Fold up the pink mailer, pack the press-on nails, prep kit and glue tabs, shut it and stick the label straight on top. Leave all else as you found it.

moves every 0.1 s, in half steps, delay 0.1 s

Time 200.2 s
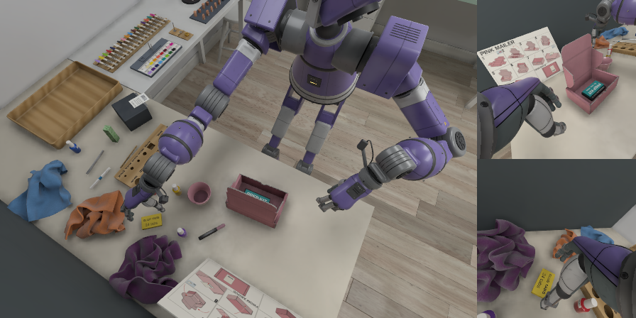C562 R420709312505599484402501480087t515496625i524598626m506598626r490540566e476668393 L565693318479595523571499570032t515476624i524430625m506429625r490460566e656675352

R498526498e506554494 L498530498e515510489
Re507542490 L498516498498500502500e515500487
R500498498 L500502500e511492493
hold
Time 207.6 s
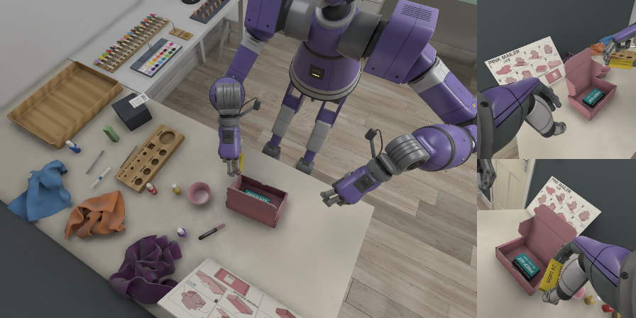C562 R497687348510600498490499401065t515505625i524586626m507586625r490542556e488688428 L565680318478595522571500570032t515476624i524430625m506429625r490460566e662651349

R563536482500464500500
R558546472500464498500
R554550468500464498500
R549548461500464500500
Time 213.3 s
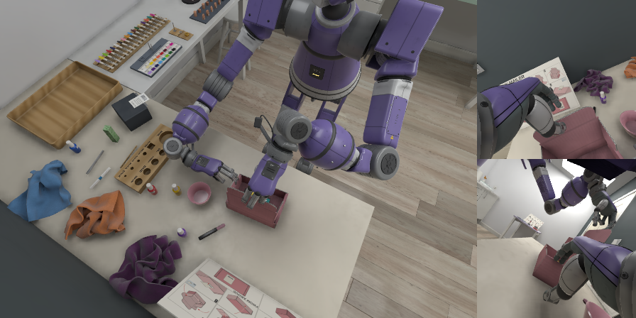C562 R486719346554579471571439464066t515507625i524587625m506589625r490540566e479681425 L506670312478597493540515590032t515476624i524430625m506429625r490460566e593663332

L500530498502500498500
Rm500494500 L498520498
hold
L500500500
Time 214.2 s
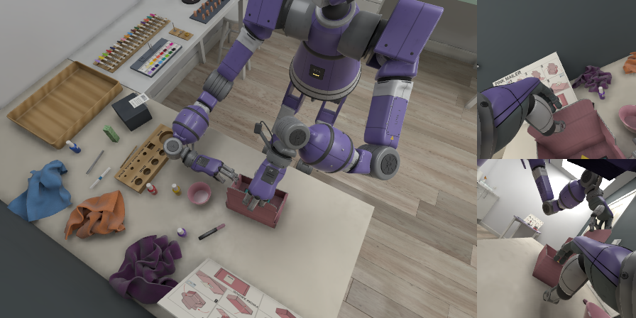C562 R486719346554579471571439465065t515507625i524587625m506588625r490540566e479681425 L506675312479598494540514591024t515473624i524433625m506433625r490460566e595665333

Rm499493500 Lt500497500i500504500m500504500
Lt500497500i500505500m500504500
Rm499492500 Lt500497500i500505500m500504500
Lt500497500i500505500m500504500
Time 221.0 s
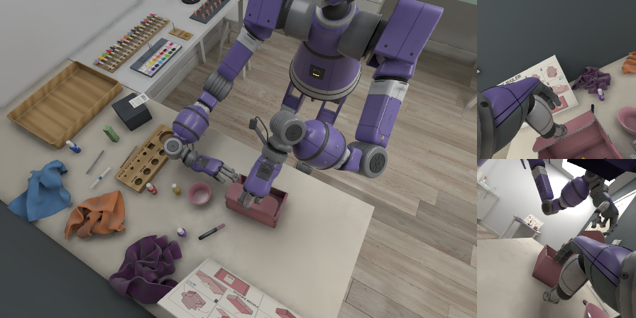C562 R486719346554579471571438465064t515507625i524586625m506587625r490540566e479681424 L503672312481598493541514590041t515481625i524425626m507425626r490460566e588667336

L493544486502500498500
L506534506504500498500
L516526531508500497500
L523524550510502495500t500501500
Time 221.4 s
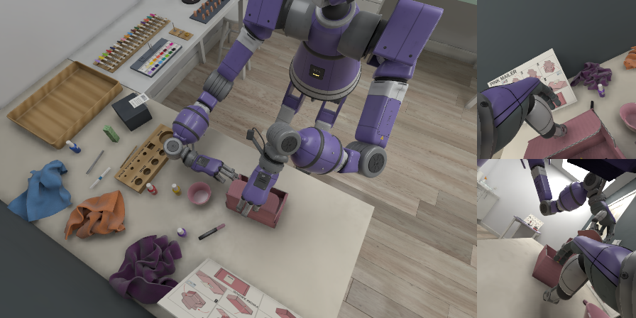C562 R486719346555579471571438465064t515507625i524586625m506587625r490540566e479681424 L503681312483598496541511591041t515480624i524425626m507424626r490460566e589670338

L525526554510502495500e517518511
L523532550510500495500t500502500e517518511
L521540545512502495500
Ri500500501 L519546543512502495500t500503500
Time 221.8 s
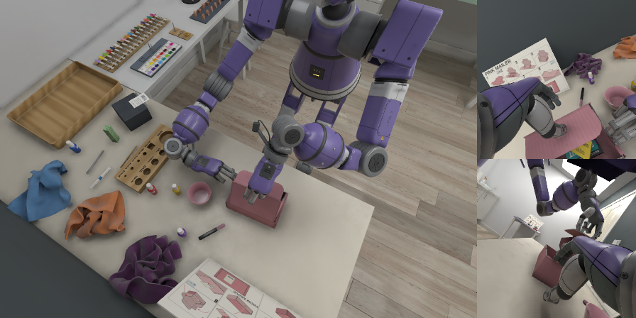C562 R486719346555579471571438465064t515507625i524586625m506587625r490540566e479681424 L509686323486599504542502591041t515480624i524425626m507424626r490460566e592674341

L517552539508502495500
L516552533
L509534519
Lm500502500
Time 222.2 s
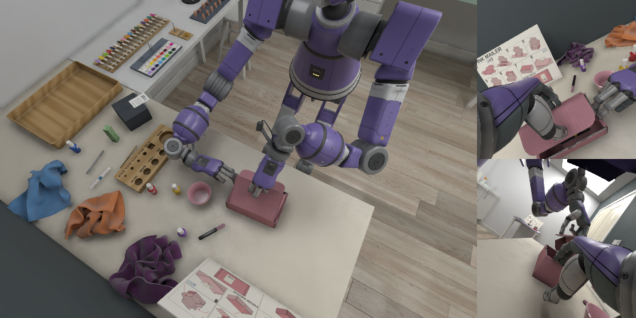C562 R486719346555579471571438465064t515507625i524587626m506587625r490540566e479681424 L512696332489599509543497590045t515484624i524425626m507423626r490460566e597679345

Lt500498500
L498504498t500497500m499503499
L500504498498500500500t500496500
L500510502486498507500t500495500
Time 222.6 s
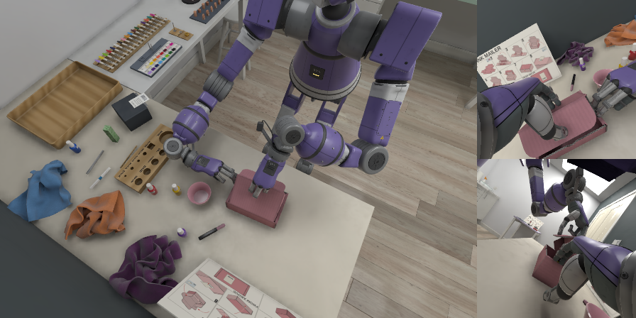C562 R486719346555579471571438465064t515507625i524587626m506587625r490540566e479681424 L512697332489599508543497590046t515485625i524425626m506424625r490460566e598680346

L502516506473496514500i499503499
Rm499490500 L502524504469494516500t501492499i499505499m500503500r500499498
Rm500490500 L502528500467494516500r500500497e535518518
Ri500500499 L502530500465494516500t501493499i500503500m500503500e535516518
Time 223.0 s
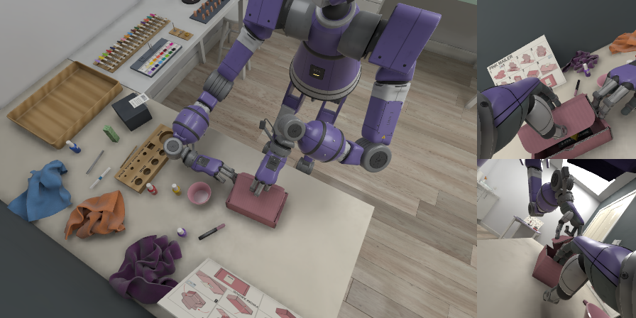C562 R486719346555579471571438465064t515507625i524587626m506587625r490540566e479681424 L513700333480597489540519590040t515482624i523428625m506426625r490460565e603683349

L502532502465494516500i500502500m500503500r500500497
L504534506467496516500t500497500i500501500m500501500r500500497
L505532508471496516500t500499500r500500498
L504520506492498505500t500499500r500500501
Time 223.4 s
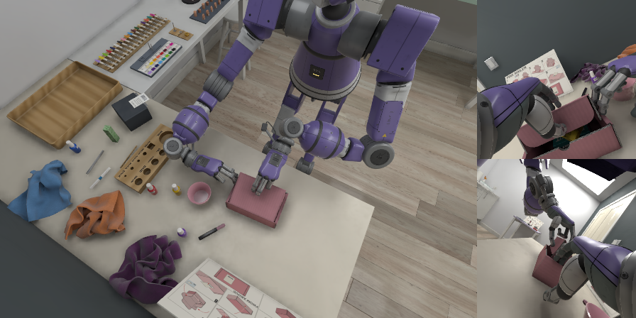C562 R486719346554579471570438465064t515507625i524587625m506587626r490540566e479681425 L514706334470589465533544583036t515479624i523430625m506428625r490460562e609687354

Ri500500501 L502510504514502493500t501500500i500499500r500500502
Rm499490499 L500504502523504487500t501500500i500499500m500499500
L500504502523504489500t500498500m500501500
L500504502521504489500t500498500i500499500m500501500e491492485
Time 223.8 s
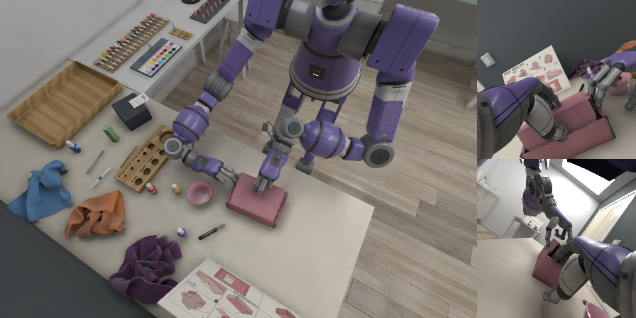C562 R486719346554579471570438465064t515507625i524587626m506587625r490540566e479681425 L514708335473592473536536586042t515483624i523428625m506424625r490460563e610688356

L500504504519504491500t500501500i500497500m500500499
L500504504514502493500t500505500i500492501m500497500r500500501
L502506506513502493500t500502500i500496500m500500499r500500502
L501512508512502495500t500505500i500494500m500497500
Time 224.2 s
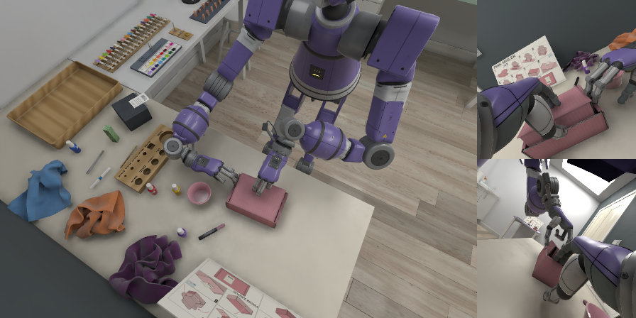C562 R486719346555579471570438465064t515507625i524587626m506587625r490540566e479681425 L515709337478596485539523589047t515484624i523423626m506420625r490460564e608687354

L502520506510502497500t500502500i500498500m501500500
Ri500500499 L502524504508502497500t500503500i500497500r500500501
L500524502508500495500t500501500
L498516500506500496500
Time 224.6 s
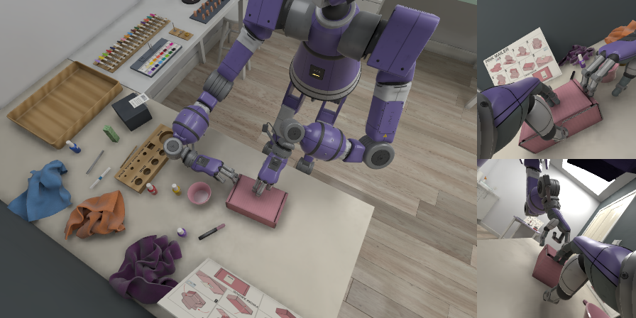C562 R486719346555579471570438465064t515507625i524586625m506587625r490540566e479681425 L516713338481598492541516590053t515487624i523420625m507417625r490460565e609687354

hold
Rm500491499 Lm499503501
Ri500500501
hold
Lm500503501
R500506500 L502502500
R498484504 L506484502m500504500
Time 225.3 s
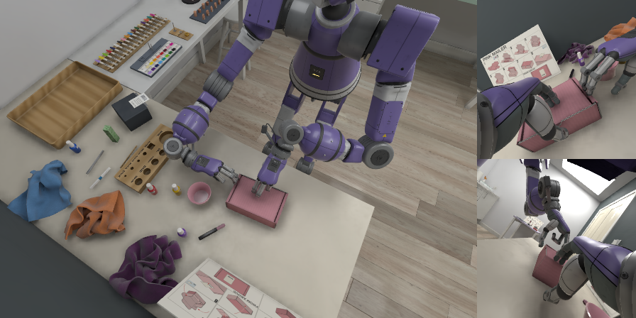C562 R486719346554579471570438465064t515507625i524587626m507587625r490540566e479681425 L515713338482598493541514590053t515487624i523420625m506418625r490460566e608687354

R495458508502502502500t500499500i500501500m499495500 L512462503m500502500e501490486
R489430521500506502500t500500499i500499500m500503501 L516448497500504500500m500501499
R480422537498510500500t500501500i500498500m500505501 L520452493500510498500
R468448556496520500500t500502500i500499500m500502500r500500499 L523458487500516498500t500499500i500501500
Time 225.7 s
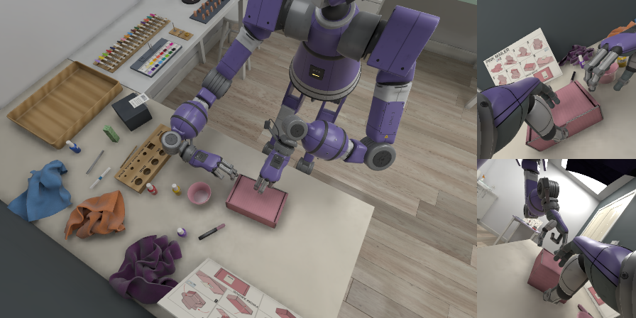C562 R485710348553580471571440463062t515507625i524587626m506581625r490540566e477681430 L518707339482598494542513590052t515487624i523420625m506420626r490460566e609685352

R461482570492530497500t500508500i500497500m500496499r500500498 L521470485500520498500t500497500i500503500m500501500
R457496577490536497500t500501500i500501500m500499500r500500499 L517482483498522496500t500493500m500503500
R457500577490536497500t500507500i500497500m500496500 L511492481498526496500t500498500m500502500
R461502574490534499500t500499500i500499500m500501500r500500501 L507498480498528498500t500495500i500503500m500503500
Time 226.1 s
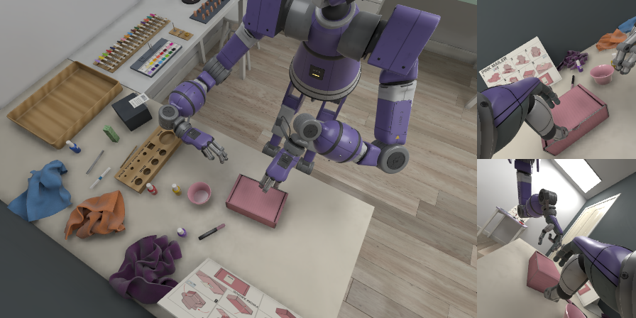C562 R476703362545578456561437452056t515512624i524585626m506581625r490540565e478684452 L522700335483599496555513583048t515484624i523422625m506422625r490460566e615681346

R461502574490534499500t500504500m500498500 L509500481498528498500t501487498i500508499m500506499r500500498
R459502573490536497500t501512499i500494500m500494499r500500498 L509502481498526496500t500499500i500501500m500501500r500500501
R459502575490536497500t500501500i500496500m500499500r500500501 L509502481498526496500t500493499i500504500m500504500r500500499e528468476
R459502573490534499500t500504500m500497500r500501500 L507502480498528496500t499505501i500499501m500500501r500500501
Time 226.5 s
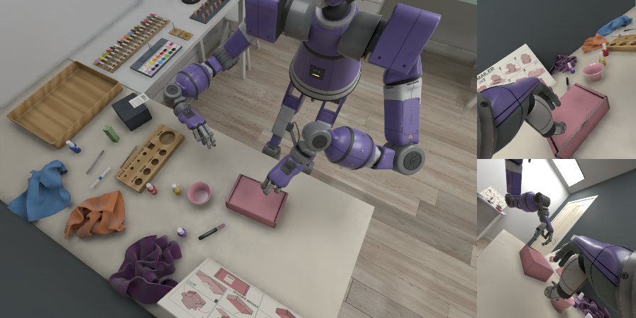C562 R467702378532573440546432443050t515516624i524583626m506579625r490540565e487685471 L524699331485599498571512569033t516475624i523427625m506427624r490460565e622675342

R459502571490534499500t499496500i500498499m500501500r500500502 L507502482500528496500t500502500i500502500m500502500
R459504571492536497500i500498500 L507502482500528496500
R459506571492536497500t500499500i500498500m500499500 L509502483498528498500t500499500i500502500m500502500
R459506569490536499500 L509502481498528498500t500494500i500502500m500502500
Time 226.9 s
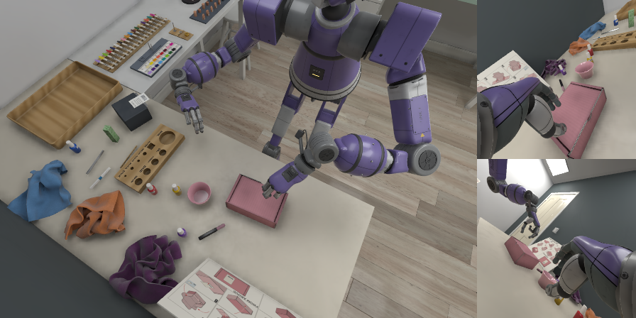C562 R457703393515568428529428437046t515517624i524578625m506578625r490540566e499685483 L526700328488599500585510552036t515479624i523428625m506428625r490460566e627668337

R459508567490536499500t500502500i500498500m500498500 L509504481498528496500t500499500
R460510565490534499500t500506500i500497500m500498500r500500499 L507502480498528496500t500496499i500503499m500502499
R460510563492534499500t500502500 L507502482500526496500t501488497i500508498m500507498r500500498
R460510563492534499500t500505500i500497500m500498500 L507502482500526496500t500500501i501500500m500500501r500500501
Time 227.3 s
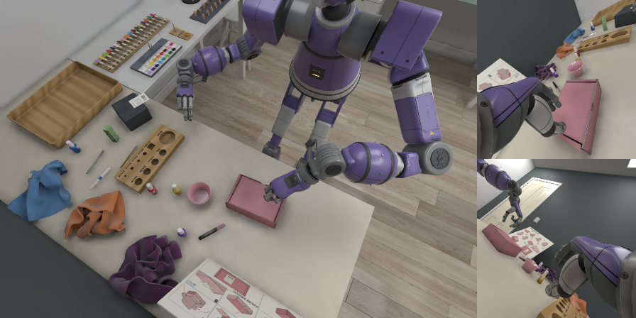C562 R447704409495562422511423437042t515518624i524576626m506576625r490540566e511687486 L528700323491600500594509532031t515476624i523430625m506430625r490460566e630663334

R458510563490536499500t501511498i499493499m500494499r500500497e532504498 L509502481498528498500t501492499i500503500m500504500r500500499
R458512563490536497500t500501500i500499500m501500500r500500501 L509502481498528498500t499505501i500498501m500499501r500500501
R458512561490536497500t500506499i500496500m500497500r500500499 L507500482498528496500t500497499i499501500m500502499
R458512561490536499500t499496501i501501500m500500501r500500502 L507502482498528496500t501489497i499505499m500506498r500500498
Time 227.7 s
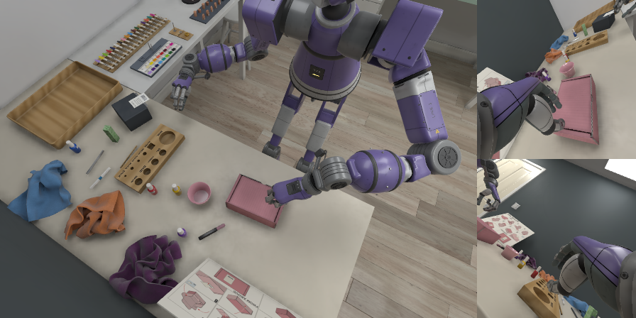C562 R437706423474557422494419442029t516527624i523570625m506572624r490540564e518688486 L530700319493600501599507512020t516469623i524433625m506434625r490460565e631659332

R458510561492536499500t500499501i500498500 L507502482498528496500t500500501i500503501m500503501r500500501
R456510561492536499500t500501500i500498500r500500501 L507502480498528496500t500496500i500503500m500503500r499500500
R454512557490536499500t500501500m500497500 L507502482498528496500t499506503i501498501m500499502r500500502
R443512550490536499500t500504500i500499500m500498500 L507502482498528498500t500501501i500501500m500501500
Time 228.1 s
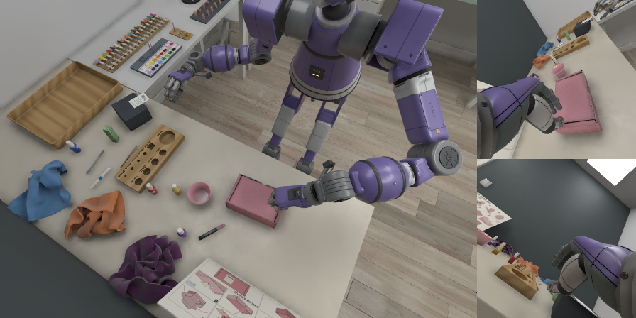C562 R426708437454552428479415452031t515524625i524570625m506572625r490540566e522690482 L532701315496600501599504491015t516466623i523436625m506437625r490460565e628656330

R427512541492534499500t500508498i500497499m500495498r500500498e471510478 L509502483498526496500t500493498i500505499m500505499r500500498
R412512532492534499500t500501500i500499500m500499500r500500501 L509502483498528496500t500499500i500502500m500501500r500499500
R412510522492530499500t500498500m500498500r500500501 L505500484498526496500t500491498i500503499m500504499r500500499
R443506510496520500500r500500501 L503500488500516498500t499504502i500500501m500499501r500500501
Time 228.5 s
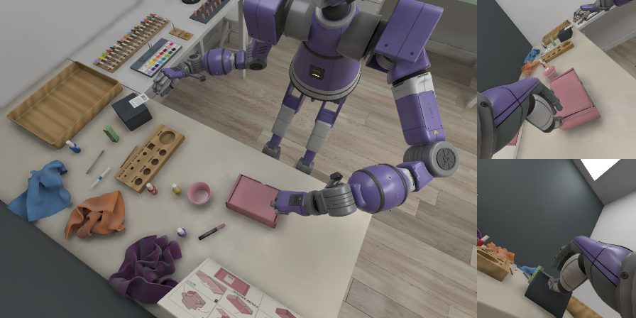C562 R410711447437547439467412466021t515531623i524567625m506568624r490540565e516693476 L534701312499600500595501470009t516463623i523439625m506440624r490460565e625655328

R480502503 Lt500504501
Lr500500501
L502500502
R498502496
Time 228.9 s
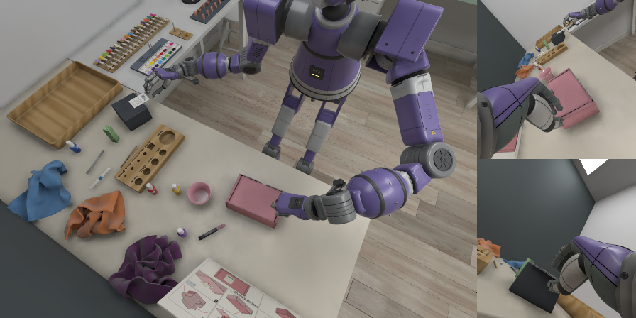C562 R403711448432546443464411471026t515526624i524568625m506567625r490540566e511693473 L534701310500600500593500463013t515467624i523439626m506439625r490460566e623655328

R483504481
R470504468502502498500
R470504470
R477502478
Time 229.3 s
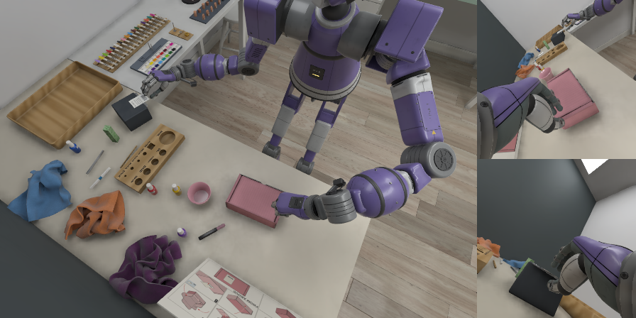C562 R399712445432547444464412470026t515526624i524568625m506567625r490540566e509694471 L534701310500600500593500463014t515468624i523439626m506439625r490460566e623655328

R489500489
hold
hold
Rt500502500i500497500m500498500
Rt500504500i500495500m500496500
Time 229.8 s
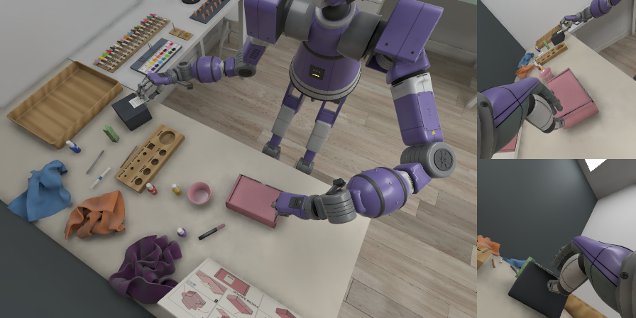C562 R396712442432547445463412470026t515526624i524568625m506567625r490540566e506694469 L534701310500600500593500463014t515468624i523439626m506439625r490460566e623655328

Rt500504500i500495500m500496500
Rt500504500i500495500m500496500
Rt500503500i500495500m500496500
Rt500503500i500495500m500496500
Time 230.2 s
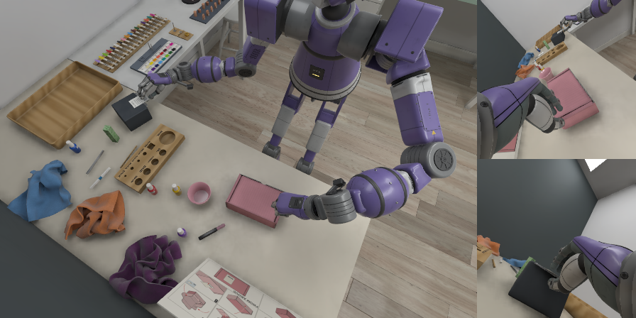C562 R396712442432547445463412470017t515530624i524562625m506563625r490540566e506694469 L534701310500600500593500463014t515468624i523439626m506439625r490460566e623655328

Rt500503500i500495500m500496500
Rt500504500i500495500m500496500
Rt500504500i500495500m500496500
Rt500504500i500494500m500495500
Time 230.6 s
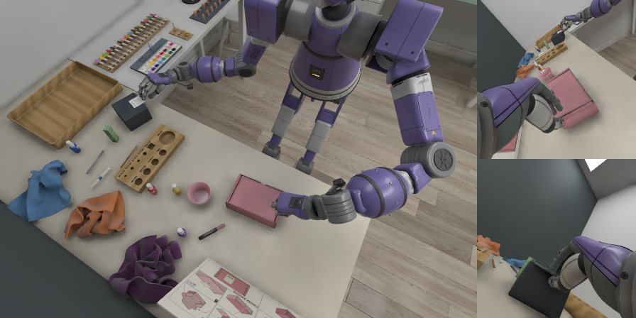C562 R396712442432547445463412470008t515534624i524556626m506558625r490540566e506694469 L534701310500600500593500463014t515468624i523439626m506439625r490460566e623655328

Rt500504500i500499499m500495500
Rt500504500m500495500
R498502500t500505500i499500499m500500499
Rt500501500i499497500m500498499
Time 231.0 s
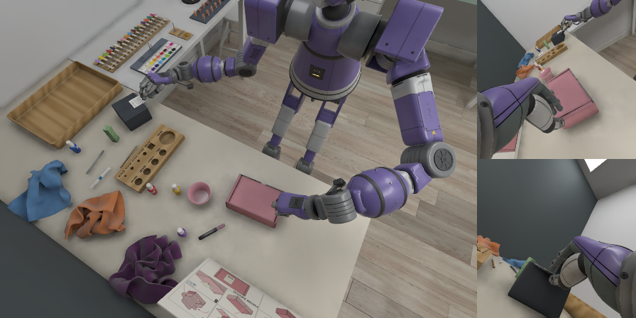C562 R397712442432547445463412470002t515537625i524555626m506554626r490540566e506694469 L535701310500600500593500463014t515468624i523439626m506439625r490460566e623655328

Rt500505498i499495499m500496498r500500499
Rt500508497i499493498m500493498r500500497
Rt501510496i499493497m499493497
R500504500500500500500r500500497
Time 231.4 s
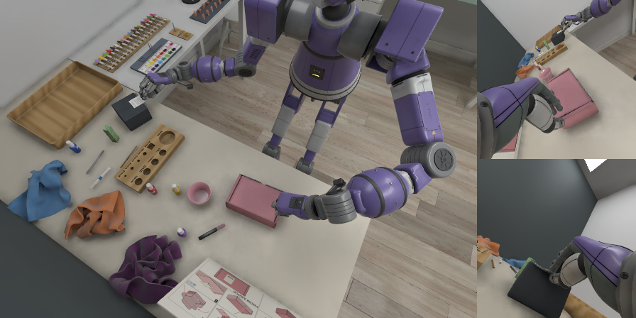C562 R396712442432547444464412470000t515540624i524553626m507554625r490540565e506694469 L535701310500600500593500463014t515468624i523439626m506439625r490460566e623655328

R500502500r500500497
R500494500
R502484502r500500497
R504476504r500500497
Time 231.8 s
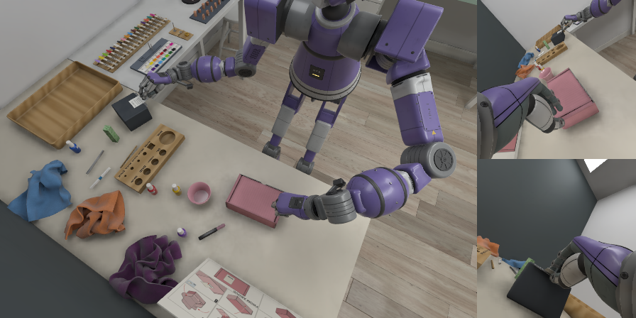C562 R396711442431547444464412470000t515541623i524552625m506553625r490540561e506694469 L534701310500600500593500463014t515468624i523439626m506439625r490460566e623655328

R506470504e513496521
R508464505t501504499i499497499m500498499r500501497
R510460507
R513460511
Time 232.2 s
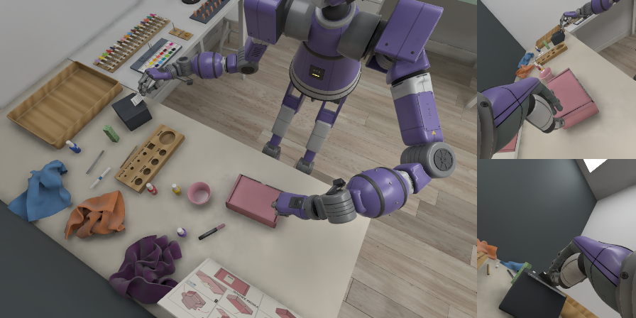C562 R397705443432547444463412470000t515541623i524552625m506551625r490540558e509693473 L534701310500600500593500463014t515468624i523439626m506439625r490460566e623655328

R521460517498500502500r500502499
R534462528
R542466533498500502500
R529480522
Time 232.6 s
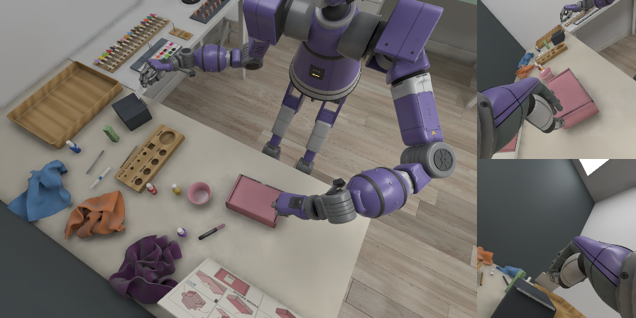C562 R402696447431547444464411471000t515541623i524552625m506552625r490543556e515692479 L534701310500600500593500463014t515468624i523439626m506439625r490460566e623655328

R510494507
hold
hold
R511496459502496500500
